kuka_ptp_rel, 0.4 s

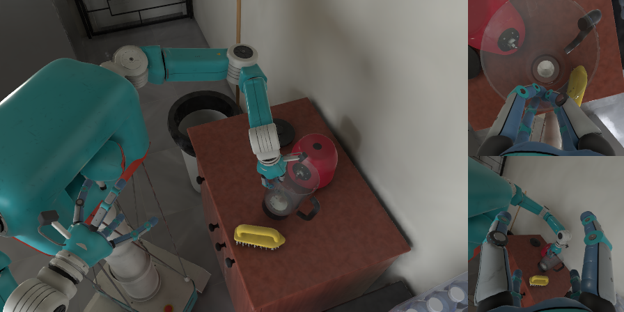R joints 37 27 8 138 104 -75 99, 293 -102 506, -1 100 -7, 97 0 -25, 126, tips 0 -73 123, 72 0 123, 0 72 123, -72 0 123. L joints 66 55 -63 102 -111 93 40, 496 269 210, 18 16 -97, 93 -34 11, 8, tips 0 -3 120, 9 0 121, 0 -24 129, -19 0 128. Torso joints 622. Camera 637 -320 1113, -26 54 -80, 90 43 0

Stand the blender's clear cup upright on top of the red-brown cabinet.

L: PTP_REL {A1 -1.41, A2 -0.28, A3 -0.95, A4 1.11, A5 -2.07, A6 -1.06, A7 1.40}
L: GRIP(0.0)
